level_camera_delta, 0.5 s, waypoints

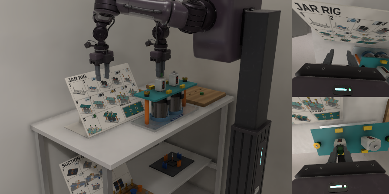R 73 423 1565, 0 100 0, 65 0 76, 21. L -203 410 1455, 0 100 1, 65 -1 76, 42. Base. Camera 653, 0 33 94, 100 0 0

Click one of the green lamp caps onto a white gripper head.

R500504500500500500487 L500500500500500500500 B500500500
